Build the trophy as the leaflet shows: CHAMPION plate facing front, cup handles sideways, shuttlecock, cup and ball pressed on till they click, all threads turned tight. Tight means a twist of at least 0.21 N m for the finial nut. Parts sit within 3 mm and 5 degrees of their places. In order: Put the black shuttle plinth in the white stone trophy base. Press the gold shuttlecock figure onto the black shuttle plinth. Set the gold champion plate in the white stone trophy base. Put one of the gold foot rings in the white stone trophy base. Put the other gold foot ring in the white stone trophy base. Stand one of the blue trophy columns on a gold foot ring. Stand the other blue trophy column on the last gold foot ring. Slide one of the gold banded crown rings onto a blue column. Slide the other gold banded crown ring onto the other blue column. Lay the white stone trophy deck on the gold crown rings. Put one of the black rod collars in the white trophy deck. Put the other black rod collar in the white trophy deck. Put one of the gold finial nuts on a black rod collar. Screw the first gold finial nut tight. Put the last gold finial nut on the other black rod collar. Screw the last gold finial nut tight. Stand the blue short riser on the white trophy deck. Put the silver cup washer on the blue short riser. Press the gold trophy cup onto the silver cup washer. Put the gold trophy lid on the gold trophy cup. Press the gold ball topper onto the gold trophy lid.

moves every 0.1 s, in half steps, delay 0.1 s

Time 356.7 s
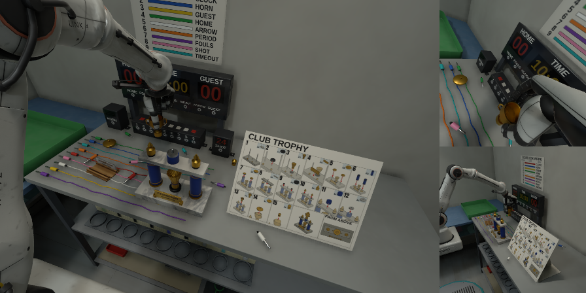C538 R446612431499600501480499598049t521531677i534601678m508600678r486560580l469559573e448507305

R520400458499516498500
R526410447497516499500
R532418440498516501500
R536426428498516501500
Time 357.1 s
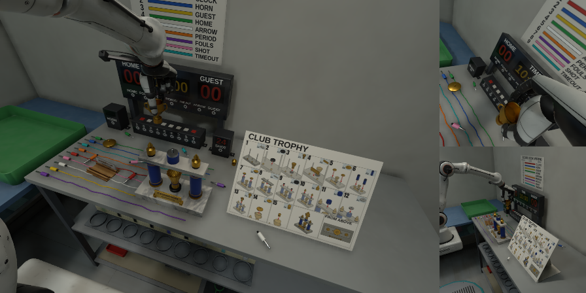C538 R451591422499600502493498600049t521531677i534601678m508600678r486560580l469559572e446500290

R539436420497518499500
R541450415497516499500
R544460411497516499500
R545470407496516500500
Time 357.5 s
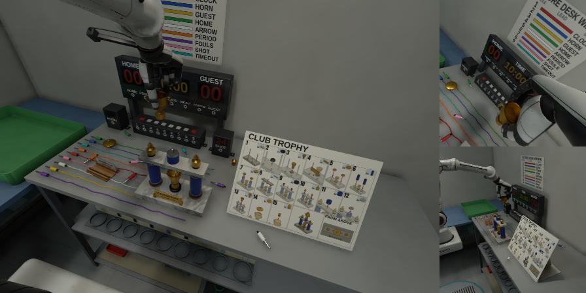C538 R459578406499600503506497600049t521531677i534601678m508600678r486560580l469559572e444495271

R547478403496516500500
R545488409496516500500t502537489r500501499
R543496414497516499500
R533514431497514499500
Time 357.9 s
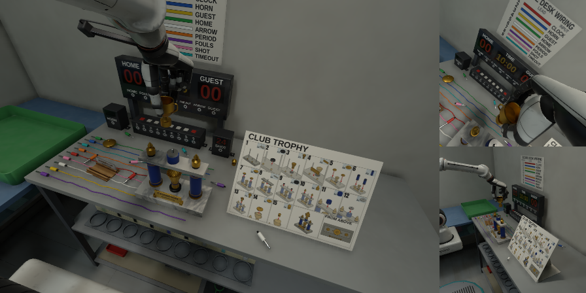C538 R468573386498600503519498598049t521531677i534601678m508600678r486560580l469559572e440495252

R523530450496510500500
R513540473495506498500
R505538491
R501524497
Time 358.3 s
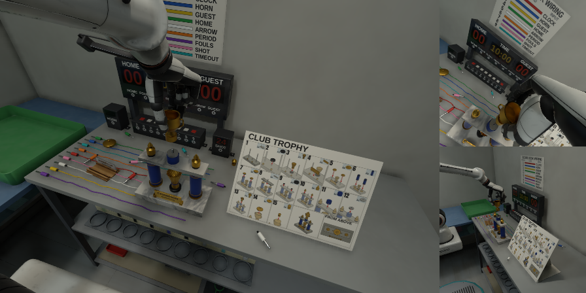C538 R473578375499600502527498596049t521531677i534601678m508600678r486561579l469559572e437496244

R500508500
hold
hold
R502506499
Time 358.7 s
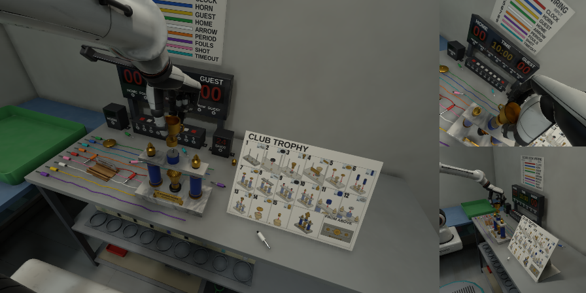C538 R473582375499600501527499596049t521531677i534601678m508600678r486561579l469559572e437496245

R502514499
R500518500
R499516498
R499514498
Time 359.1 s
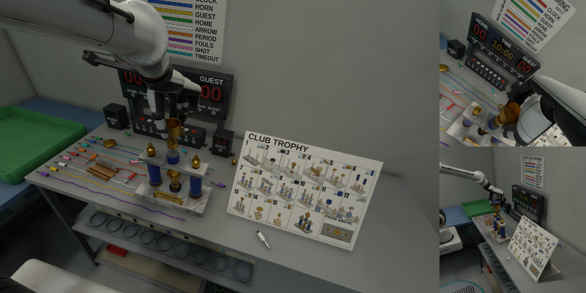C538 R474584375500600501527499596049t521531677i534601678m508600678r486561579l469559572e438495246

R501512497
R502514499
R502514499
R499514498
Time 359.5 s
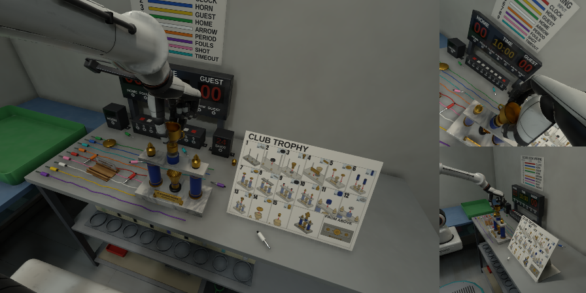C538 R474588375500600501527499596049t521531677i534601678m508600678r486561579l469559572e438495247

R499514498
R500514500
R501518497
R501524497
